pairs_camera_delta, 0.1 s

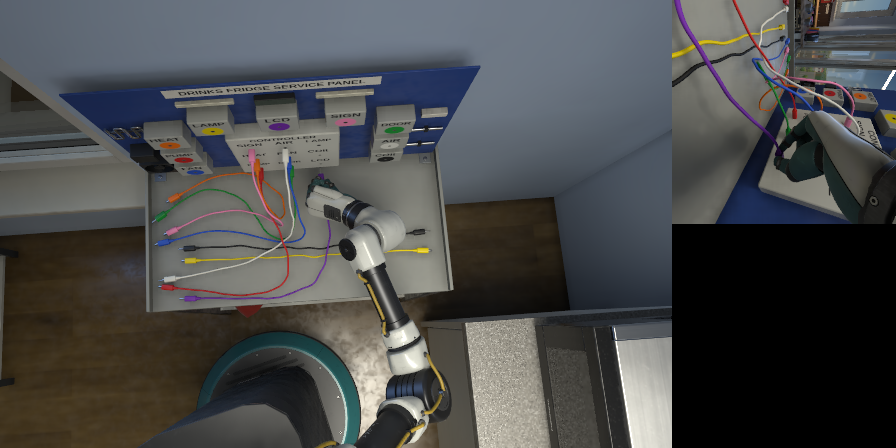R -31 -88 1213, -10 -64 76, -99 10 -5, 1, tips 15 36 124, 16 58 126, 6 45 63, -10 42 56, -22 42 51. Base. Camera 1270, 0 -18 -98

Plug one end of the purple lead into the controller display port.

position x=+0 y=-4 z=+0 rotation rx=-0.1 ry=+0.0 rz=+0.0 grip=-1 thumb thumb_x=+2 thumb_y=+11 thumb_z=-4 index index_x=+2 index_y=-11 index_z=-4 middle middle_x=+0 middle_y=+0 middle_z=+0 ring ring_x=+0 ring_y=+1 ring_z=-1 little little_x=+0 little_y=+0 little_z=+0 | base forward=+0 left=+0 turn_left=+0.0
